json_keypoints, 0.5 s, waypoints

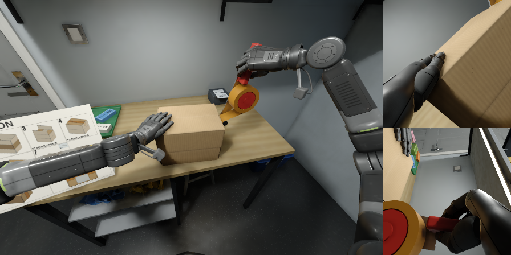R 558 -342 359, 77 -1 -63, 25 93 28, 14, tips 18 28 124, 21 59 125, 5 55 123, -12 50 120, -28 60 109. L 527 -14 136, 38 -24 -89, -75 48 -45, 28, tips 51 -105 74, 27 -144 96, 4 -153 102, -18 -145 98, -40 -123 85. Base. Head -15 38. Camera 99 -25 557, 73 -20 -66, -25 -97 1
{"right": {"points": [465.1, -340.6, 434.7, 553.8, -358.0, 353.9, 562.2, -326.7, 363.5], "thumb": [18.1, 28.0, 124.4], "index": [21.4, 58.7, 125.4], "middle": [4.6, 55.0, 123.5], "ring": [-11.6, 50.5, 119.8], "little": [-28.3, 60.0, 108.6]}, "left": {"points": [481.1, 14.5, 242.9, 508.6, -2.6, 124.9, 545.0, -25.7, 146.6], "thumb": [50.8, -105.4, 74.1], "index": [27.2, -144.2, 96.4], "middle": [3.9, -153.1, 102.0], "ring": [-17.9, -144.8, 97.6], "little": [-39.8, -122.8, 85.0]}, "base": [0.0, 0.0, 0.000], "head": [-0.255, 0.671]}

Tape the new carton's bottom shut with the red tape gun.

{"right": {"points": [478.2, -241.8, 453.4, 564.9, -281.7, 380.0, 570.1, -262.4, 378.4], "thumb": [28.6, 68.5, 104.3], "index": [19.6, 35.6, 114.5], "middle": [4.8, 50.1, 120.9], "ring": [-11.4, 48.9, 119.2], "little": [-27.4, 57.1, 108.4]}, "left": {"points": [483.2, 13.1, 232.5, 512.5, -5.2, 116.4, 538.1, -21.7, 130.3], "thumb": [50.9, -104.3, 76.4], "index": [26.2, -139.0, 101.7], "middle": [7.1, -147.5, 108.2], "ring": [-16.5, -141.5, 101.3], "little": [-39.4, -122.5, 85.3]}, "base": [-0.2, -0.2, 0.000], "head": [-0.255, 0.672]}
